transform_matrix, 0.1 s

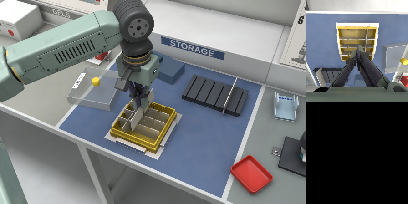R 692 -27 107, 0 0 -100, 26 97 0, 1. Base. Camera 204 -180 676, 64 16 -75, 20 -98 -4
matrix: -0.966 0.259 0.000 0.692 0.259 0.966 0.000 -0.027 0.000 0.000 -1.000 0.107; gripper: 0.001
base: 0.000 0.000 0.000

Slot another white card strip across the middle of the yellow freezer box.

matrix: -0.966 0.259 0.000 0.692 0.259 0.966 0.000 -0.026 0.000 0.000 -1.000 0.101; gripper: 0.000
